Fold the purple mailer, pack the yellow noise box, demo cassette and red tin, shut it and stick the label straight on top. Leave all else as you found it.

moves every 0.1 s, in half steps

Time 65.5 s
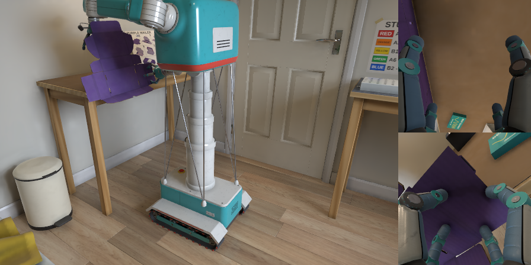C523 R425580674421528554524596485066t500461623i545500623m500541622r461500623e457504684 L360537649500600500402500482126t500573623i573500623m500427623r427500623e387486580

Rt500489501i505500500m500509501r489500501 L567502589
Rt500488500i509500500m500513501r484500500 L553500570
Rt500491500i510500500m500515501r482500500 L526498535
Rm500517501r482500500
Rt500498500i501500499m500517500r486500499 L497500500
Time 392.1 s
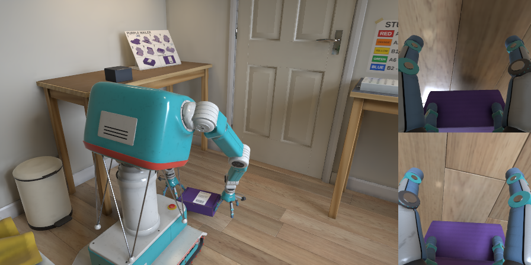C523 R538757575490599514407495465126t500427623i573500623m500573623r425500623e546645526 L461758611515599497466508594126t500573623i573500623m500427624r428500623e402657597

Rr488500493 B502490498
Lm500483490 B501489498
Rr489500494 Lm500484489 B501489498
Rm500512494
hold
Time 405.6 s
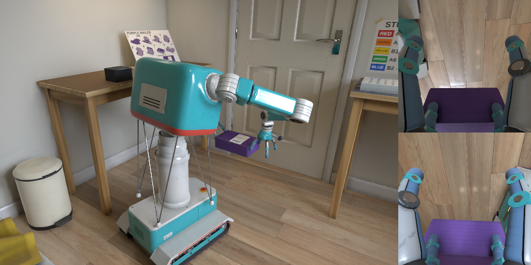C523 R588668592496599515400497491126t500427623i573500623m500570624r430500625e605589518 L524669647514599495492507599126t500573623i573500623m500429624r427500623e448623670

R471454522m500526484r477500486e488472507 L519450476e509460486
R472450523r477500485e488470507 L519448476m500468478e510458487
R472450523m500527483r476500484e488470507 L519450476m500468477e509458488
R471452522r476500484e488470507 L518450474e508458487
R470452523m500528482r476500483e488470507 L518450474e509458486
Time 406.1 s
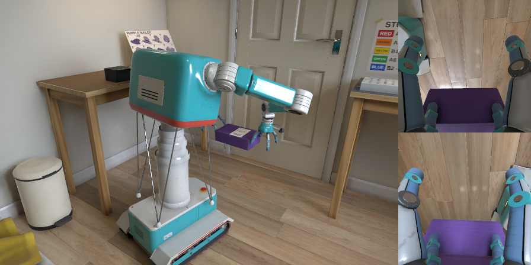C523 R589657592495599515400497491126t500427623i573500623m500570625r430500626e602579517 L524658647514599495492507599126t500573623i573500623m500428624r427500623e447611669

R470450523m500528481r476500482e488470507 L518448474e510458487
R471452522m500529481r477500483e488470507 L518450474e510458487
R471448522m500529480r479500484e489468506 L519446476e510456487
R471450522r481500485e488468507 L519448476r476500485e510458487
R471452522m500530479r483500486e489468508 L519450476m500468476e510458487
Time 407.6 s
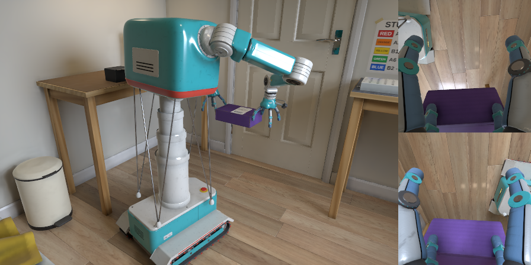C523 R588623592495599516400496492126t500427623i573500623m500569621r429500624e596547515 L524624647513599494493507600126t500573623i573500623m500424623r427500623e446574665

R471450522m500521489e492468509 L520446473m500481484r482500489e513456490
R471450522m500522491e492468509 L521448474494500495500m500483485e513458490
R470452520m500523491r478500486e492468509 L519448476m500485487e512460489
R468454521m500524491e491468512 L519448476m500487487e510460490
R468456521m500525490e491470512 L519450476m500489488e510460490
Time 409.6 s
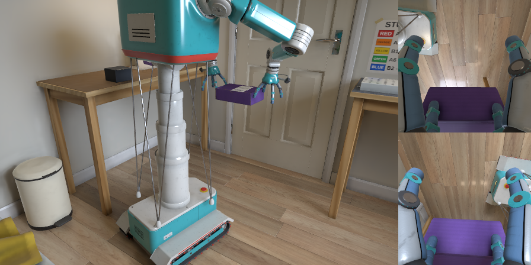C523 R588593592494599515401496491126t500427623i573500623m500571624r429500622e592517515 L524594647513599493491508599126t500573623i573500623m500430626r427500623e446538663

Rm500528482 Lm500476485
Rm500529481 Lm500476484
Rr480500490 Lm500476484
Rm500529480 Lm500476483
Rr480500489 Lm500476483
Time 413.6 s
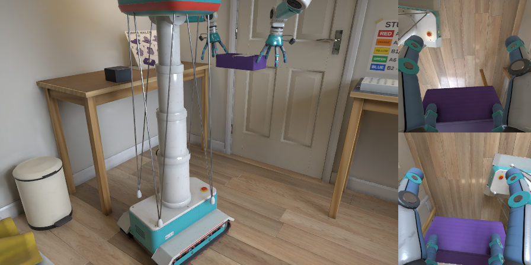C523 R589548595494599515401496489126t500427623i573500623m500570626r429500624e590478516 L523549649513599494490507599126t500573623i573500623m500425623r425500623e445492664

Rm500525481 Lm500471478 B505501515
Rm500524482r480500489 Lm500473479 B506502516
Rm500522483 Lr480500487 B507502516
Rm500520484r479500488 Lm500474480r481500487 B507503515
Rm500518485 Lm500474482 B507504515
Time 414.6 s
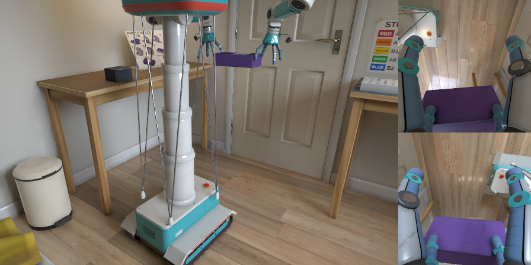C523 R589548614492599514403496478126t500427623i573500623m500568621r429500624e600478535 L517549659514599496478507597126t500573623i573500623m500424621r426500622e438492665

Rm500524491 Lm500479487 B505508512
Rr477500486 Lm500479487r483500490 B504509509
Rm500525488 Lm500480487r483500491 B503509509
Lm500480487r484500491 B502509507
Rm500526486r476500485 Lm500480487 B501510506
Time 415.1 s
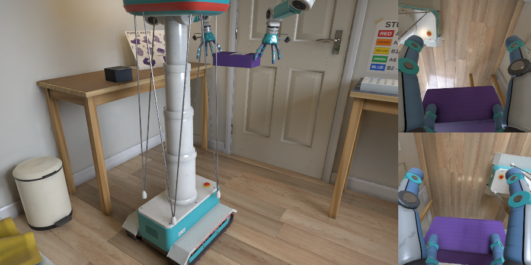C523 R589548618492599514403496475126t500427623i573500623m500569625r429500625e602478540 L516549662514599496475507597126t500573623i573500623m500425622r425500622e437492665

Lr485500492
Rm500527484r476500484 Lm500480488r486500492 B502510507
Rm500528483r475500484 Lr486500492 B505510514
Rm500529482r475500484 Lm500481488r487500492 B508511518
Lr487500493 B511511522
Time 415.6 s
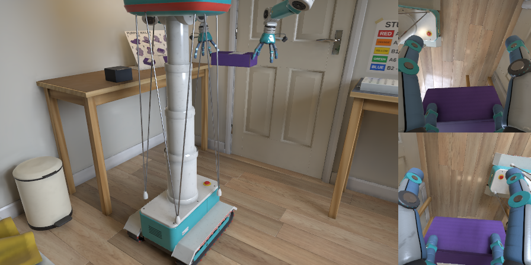C523 R587547627492599513405496469126t500427623i573500623m500569625r429500623e605478549 L512548666514599497469507595126t500573623i573500623m500426624r425500622e433492665

R467492520m500530481r475500485 L524490482 B514512526
R466492518r474500485 Lr488500494 B517513530
Rm500531480 B520515533
Rr474500484 Lm500481486r488500493 B524516536
R465494514m500532479 Lm500481486r488500493 B527517541
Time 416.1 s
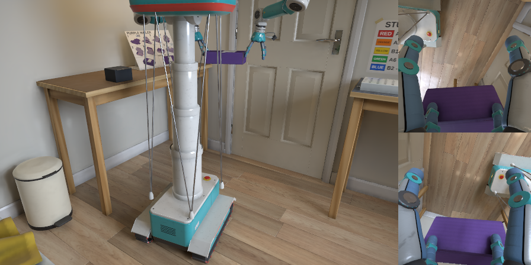C523 R579547656489599512413496451126t500427623i573500623m500570625r427500623e611478581 L498548680514599500452507587126t500573623i573500623m500427624r427500623e421492663

Lm500481486 B529519546
Rm500531478 L529490488m500481485 B531520551
Lm500482485 B533522554
Rm500530479r478500486 Lm500483486 B536524556
R462494503r479500487 Lr483500492 B538526559
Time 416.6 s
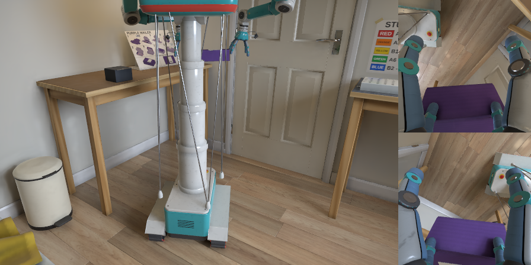C523 R560547695486599508429496429126t500427623i573500623m500575622r424500621e611478630 L475548695514599503430507571126t500573623i573500623m500431621r430500624e406492659

Lm500480490 B540528562
Rm500526482r480500488 Lm500479491r482500491 B540530563
Rm500525482 L530490497m500478491r482500490 B540531562
Rm500524483 Lm500477491r481500489 B540534560
Rr481500488 Lm500477491 B538536558
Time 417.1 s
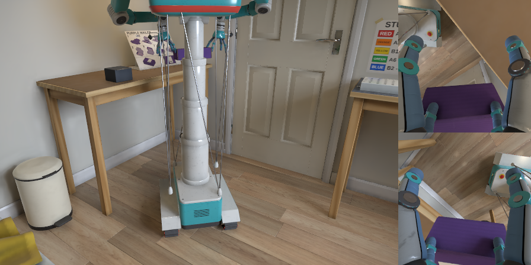C523 R527547732484599504454496411126t500427623i573500623m500575622r424500622e595478685 L445548707513599507412508547126t500573623i573500623m500430622r431500624e391492651

Rm500524484 Lm500476490r480500489 B536538556
Rr483500489 Lr479500489 B535540552
R467492482498498507500m500524484 Lm500476487r478500488 B533542546
Rm500524484r484500490 Lm500475486 B530543542
Lm500474485r477500487 B527545537
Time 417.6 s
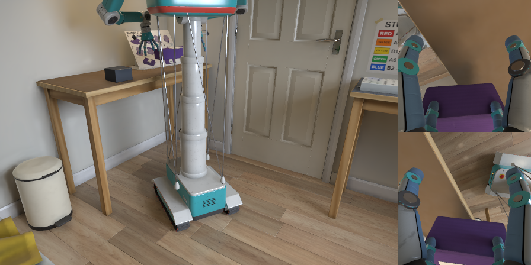C523 R490547756483599500479496402126t500427623i573500623m500575623r424500622e568478729 L419549710510599510403508522126t500573623i573500623m500431625r431500624e380492642

R472494479m500523484r485500491 B524547531
Rm500523485r486500492 L531488514m500473484r476500487 B521549524
Lm500472483r475500486 B518550517
Rr487500493 Lm500472482 B514552510
Rm500522486r488500493 Lm500471482r474500485 B510553502
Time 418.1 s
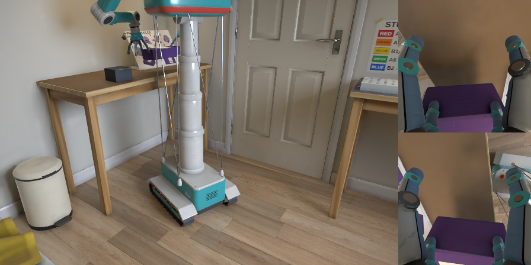C523 R467548766484599497494496400126t500427623i573500623m500575623r424500622e546478752 L402549710508599511401508507126t500573623i573500623m500431626r431500624e375492636

Lm500470481 B506554493
Rm500521486r488500493 Lm500470480r473500484 B502555485
R478494471r489500493 L532486516m500469479r473500483
R480494473r489500494 Lm500468479
Rm500520487r489500494 Lm500468479r473500482
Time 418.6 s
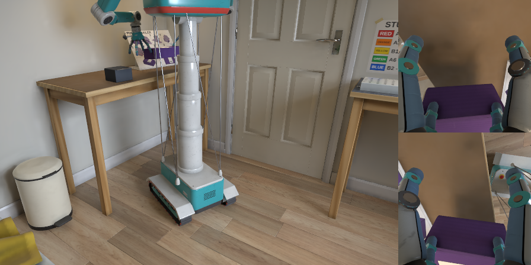C523 R471547767484599498490496401126t500427623i573500623m500575622r427500623e548478752 L405549714509599511401507511126t500573623i573500623m500429624r427500624e373492641

Rm500519488r488500494 Lm500469479r475500482
hold
Lm500469478r476500482
Rm500520489 Lr478500483
Lm500472479r480500484
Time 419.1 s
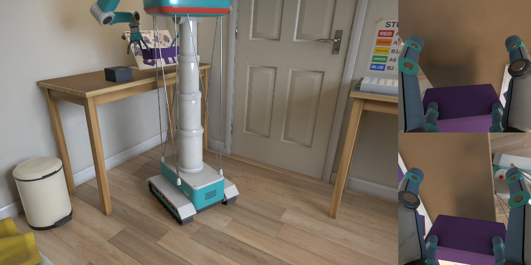C523 R468547767484599497493496400126t500427623i573500623m500574623r428500624e545478754 L403549712508599511401507508126t500573623i573500623m500428625r426500624e373492638

Lm500473480r482500485
Rm500519488 Lm500474481r484500486 B500500500
Rr485500492 Lm500475481r487500487
Rr485500492 L529488516m500478483r487500490
R465492474m500523487 L524490512505498494500m500480484r486500492
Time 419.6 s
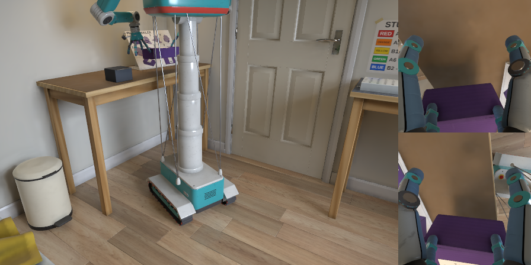C523 R468548768484599497492496400126t500427623i573500623m500569624r428500623e545478754 L402549713509599511401508510126t500573623i573500623m500426624r427500618e373492639

Rm500524487r485500492 Lm500483485r485500494
R474490472m500525486 Lm500485486r485500495
R478492477 L532488519m500486487r486500496
R477494480m500524484 Lr486500496
Rr482500491 Lm500481491
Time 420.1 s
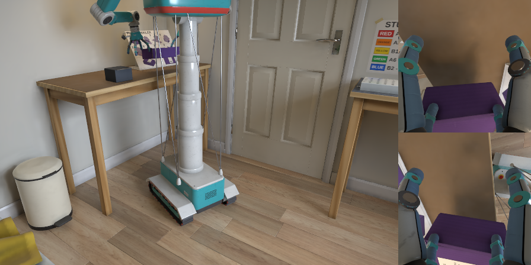C523 R467548767485599497493496400126t500427623i573500623m500572625r431500624e545478754 L402548712509599512401508507126t500573623i573500623m500432620r426500621e373492638

R478490477m500524484r480500490 L530490513505504496500r487500495
Lm500478492
Rm500523483r478500489 Lr487500494
Rm500523483r478500488 Lm500477492r487500493
Rm500523483r477500488
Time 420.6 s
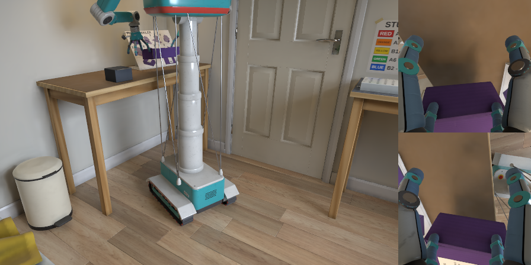C523 R468548767484599497494496400126t500427623i573500623m500572625r431500624e545478754 L403548712509599512401508508126t500573623i573500623m500431623r428500624e374492638

Rm500521483r477500487 Lm500477489
Rm500520484r476500487 L528490514m500476488
Rm500518485 Lm500476487
R475498476m500516486r476500486 L528494514m500475487r485500492
R475510476r476500486e491528494 L526506515m500475486r484500491e509520508
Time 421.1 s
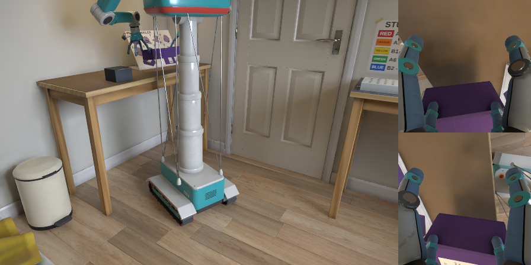C523 R467548767484599497492496400126t500427623i573500623m500570620r428500624e545478754 L403549712508599512401507508126t500573623i573500623m500429625r430500625e374492638

R476526475m500518491e492546493 L526520515e507538510
R478540474r477500486e491558494 L528534514m500475485r482500490e507548510
R476548475m500520493e490560493 L526540515e509548508
R476546475r477500485e490558493 L526540515r481500490e509548508
R475542476m500521493e489554496 L526534515m500475484r480500490e509546508
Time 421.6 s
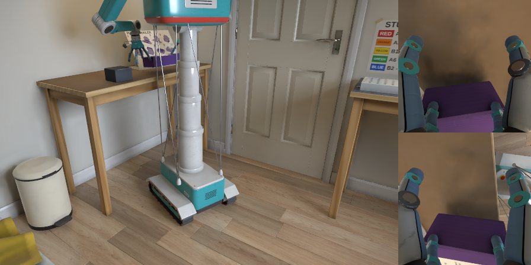C523 R467561767484599496492495400126t500427623i573500623m500570622r428500625e545491753 L403562712508599512401507509126t500573623i573500623m500429625r430500624e374503638

R475538476r477500484e489552496 L526532515e509546508
R475536476m500522490r476500483e491552494 L526530515m500474483r480500490e509544508
R475534476r476500483e492550496 L526530515m500473482r480500489e507544510
R475534476r476500482e492550496 L526530515e507544510
R475532474m500524487r478500483e492550496 L528530514m500474482r479500488e507544510
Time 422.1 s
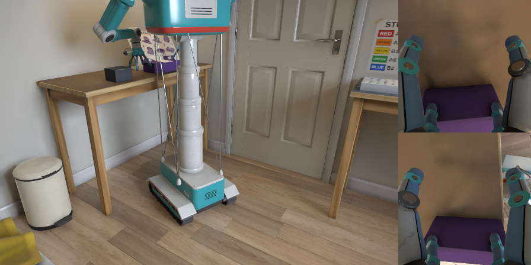C523 R468572767483599498491496400126t500427623i573500623m500567625r425500623e545503753 L403573712508599513401507508126t500573623i573500623m500424623r429500624e373514638

R474528472m500526486r482500485e490546497 L528524514m500477483e507542512
R471520472r487500487e486534498 L528514517m500479484e508528514
Rm500526486r490500489 Lm500481484r480500488
Rm500527485r491500492 Lm500485486r480500488
Rr492500495 Lm500487488
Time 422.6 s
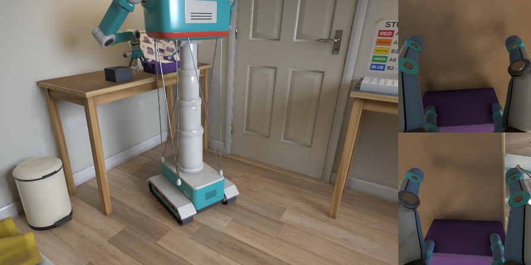C523 R467574768483598496493495400126t500427623i573500623m500568625r423500617e546508753 L402575712510598514401509509126t500573623i573500623m500422622r428500623e372520637

Rr493500497 Lm500490489
Rm500528484r493500499 Lm500492490
R474506469r494500501 L532500516m500493492
R473500470m500527483 L532494516m500492496
R469498476498496501500m500528483r493500500 L531490514500502497500m500492498
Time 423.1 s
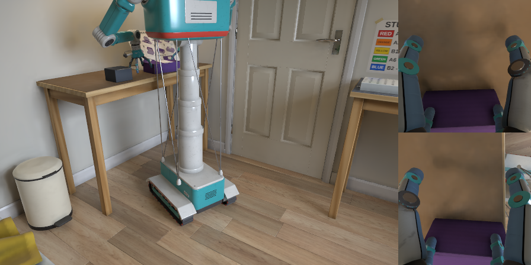C523 R467574767482598497493496400126t500427623i573500623m500570625r427500621e546508753 L402575712510599513401509507126t500573623i573500623m500424617r425500621e372520637

R463494480497492502500m500528482 L532486513502498496500m500492499r484500491
R456494488497490502500 L531486512503496498500m500492499
R452494493495488504500m500527482 L530488510504494499500m500490499r485500492
R449494496495488504500m500527482 L530492510504492499500
R449494496495488504500r486500494 L530494510506490498500m500487496r485500492
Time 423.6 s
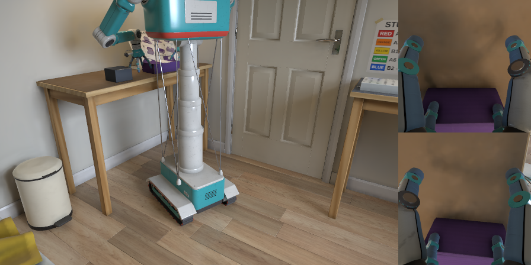C523 R463574771484599496503497400126t500427623i573500623m500573623r432500625e540507754 L403574711508599513400508498126t500573623i573500623m500432624r425500623e373520637

R449494496494488505500m500526482r484500493 L529494508505492496500m500485494
R449494496494490505500r483500492 L527494510505492496500m500483493
R450494493494490505500r481500491 L528494511504492499500m500482492r486500492
R453492490494490505500r480500489 L528494511504494499500m500480491
R459494486494494505500r479500488 L528494511506498498500m500479490r487500492
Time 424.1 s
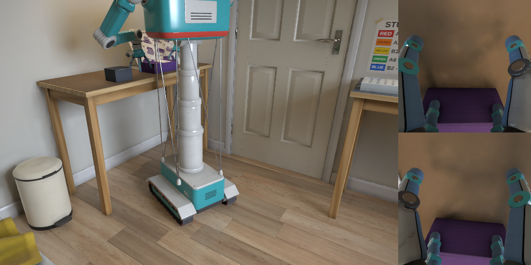C523 R457574776484599494513496401126t500427623i573500623m500573624r433500627e532505755 L404574710507599514401508487126t500573623i573500623m500433626r426500623e374522636

R466494478m500525481r479500487 Lm500478489
R471494474495500504500m500525481r478500486 Lm500477488
Rm500524481r477500485 Lm500477487r487500492
Rm500523482r477500484 Lm500476486
Rm500521483r477500483 Lm500475485r488500492
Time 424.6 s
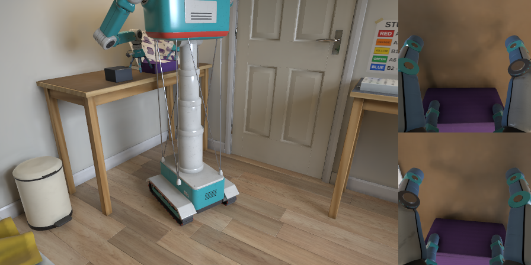C523 R456574777485599494515496401126t500427623i573500623m500573624r432500623e530505755 L404574710506599514401508487126t500573623i573500623m500432625r426500622e374522635

Rm500519484
Rm500517486r477500487 Lm500474485
Rm500515486r476500488 Lm500473485r489500495
Rm500516489r477500489 Lm500474485
Rm500517491 L524492515504502495500m500474484
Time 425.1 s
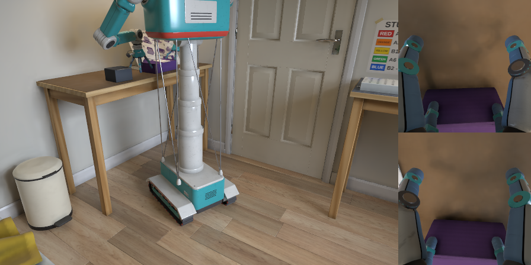C523 R456573777485599493513495401126t500427623i573500623m500570619r428500620e530505755 L404574710505599515401507487126t500573623i573500623m500430625r428500622e374522635

R477496472496498505500m500518493r478500490
Rm500519493 L524494515m500473482
R478498474m500520493 L522494513m500472481
R480498477 L519494508m500472480
R485492484m500521491r478500488 L514488502m500472480r486500494
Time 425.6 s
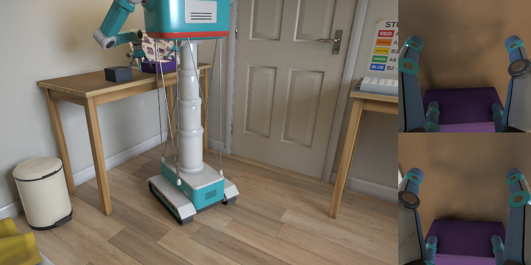C523 R456574777485599493513495401126t500427623i573500623m500570622r427500622e530505755 L405574709506599515401508487126t500573623i573500623m500428625r428500623e374522635

R491482492m500521491 L508480497m500475481
R496464495m500521490 L502462496m500479484
R498440497r486500491 L502438496m500486487
R498420497m500514492r492500494 L502418499m500492490
R500412497m500511493r496500497 L500410497m500496492
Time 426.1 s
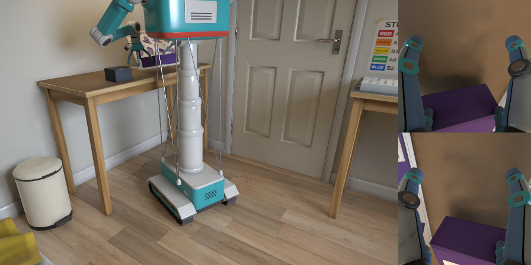C523 R456560778483598492515494401126t500427623i573500623m500583618r410500614e532500758 L403561707508598516401509489126t500573623i573500623m500420617r418500619e370519634

R502420499m500507496r510500506 L501420494m500496494r495500497
R503436500m500502499r515500509 L499438496m500497498r507500504
R503460500m500498501r515500508 L499460496m500498500r511500505
Rm500494504 L500482497m500499502r510500505
Rm500489505r505500502 Lm500501504
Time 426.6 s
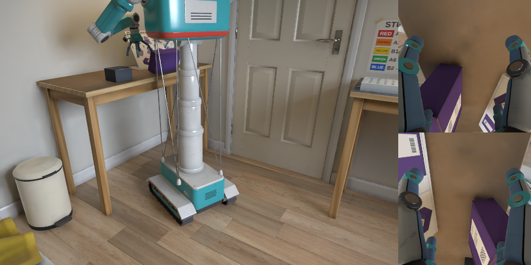C523 R457549779483598492514494401126t500427623i573500623m500583618r426500623e534494760 L403550707508598516401510488126t500573623i573500623m500419616r425500622e367515636

R503498500m500489505 Lm500503504r503500501
Lm500505505
R497498502m500496502 L498498504m500506504
R488498507 L490498510m500506504
R478500511 L483500518m500505502
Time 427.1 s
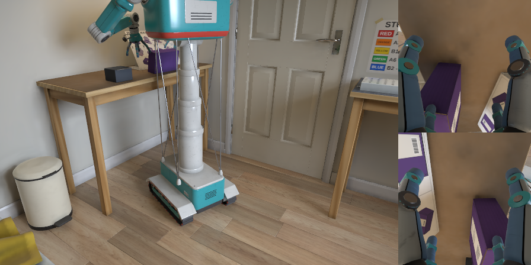C523 R455550780483598491514494401126t500427623i573500623m500573623r427500623e533494760 L402550708508598516401510488126t500573623i573500623m500425622r428500623e367514636

R474502515 L478502521
R473504518 L476502521
R476506518 L476504521
R479506516 L478504517
R484506515 L481504514
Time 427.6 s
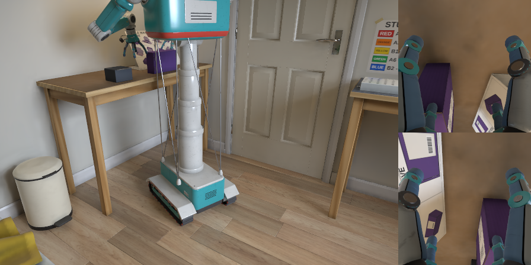C523 R448552784483598491514494401126t500427623i573500623m500573623r427500623e523493759 L395552714508598516401510488126t500573623i573500623m500427623r428500623e367513639

R489504508 L487502510
R495500504 L495500504
hold
hold
hold
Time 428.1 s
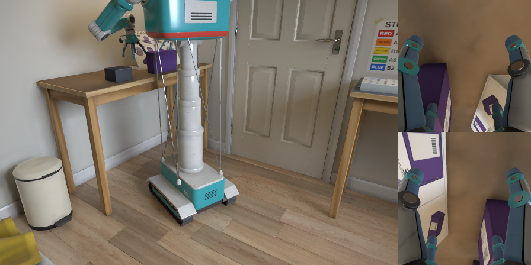C523 R447553786483598492514494401126t500427623i573500623m500573623r427500623e521493759 L394552715508598516401510488126t500573623i573500623m500427623r428500623e367512639

hold
hold
R500496497
hold
hold
hold
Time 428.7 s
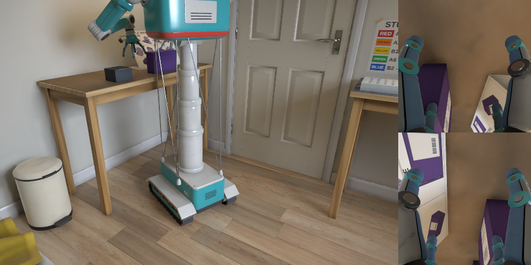C523 R447553785483598492514494401126t500427623i573500623m500573623r427500623e521493759 L394552715508598516401510488126t500573623i573500623m500427623r428500623e367512639

R505498496 L502498493
R514500495 L505500486
R524502489 L512502476
R533502480499500498500 L522502469498500501500
R548504467499502496500 L537504460496502501500
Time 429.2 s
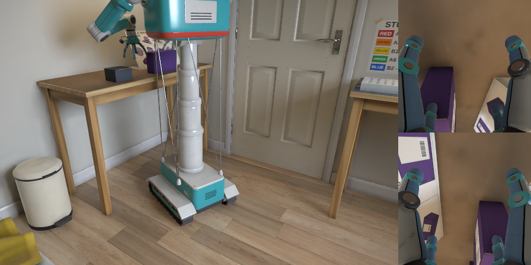C523 R453554783484598491514493401126t500427623i573500623m500573623r427500623e526494759 L397553710508599515401509488126t500573623i573500623m500427623r428500623e366514636

R558506454500502493500 L551508454496502501500
R565510446500502493500 L560508450494502502500
R565508444500502493500 L562508449494502502500
R565508444501502492500 L562508449494500502500
R560508447500500493500 L558508454496500501500e510512497
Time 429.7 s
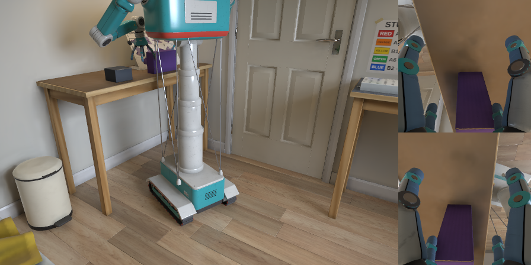C523 R470556769491599492511493401126t500427623i573500623m500573623r427500623e544497759 L413556697506599510401507489126t500573623i573500623m500427623r428500623e370519633

R542506456498500494500 L547506470496502501500e502496509
R522502466 L535502486e502494516
R503500478500500497500 L523500500
R495498484 L513498508
R492498489 L506498508
